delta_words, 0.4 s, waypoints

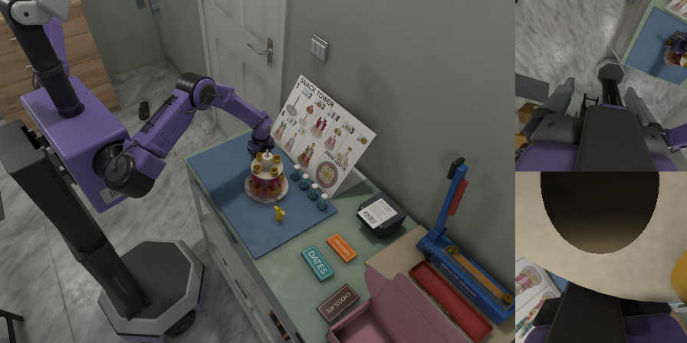R 8 1021 921, 0 100 0, -84 0 -54, 50. L -371 513 1158, 0 100 0, 67 0 -74, 94. Base. Camera 1056, 0 76 65, 100 0 0

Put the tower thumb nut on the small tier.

R left 1 down 7 L right 0 B500500500
